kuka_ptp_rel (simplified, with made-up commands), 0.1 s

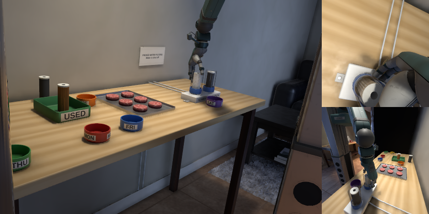R joints 52 93 45 41 -11, 413 -441 114, -45 39 -80, 60 -53 -60, 71, tips 14 4 124, 22 89 126, 4 89 125. Torso joints 965. Camera -28 836 361, 41 -86 -30, -88 -46 11

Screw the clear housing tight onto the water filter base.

PTP_REL {A1 0.66, A2 -0.73, A3 1.55, A4 -0.33, A5 11.33}
GRIP(55.7)
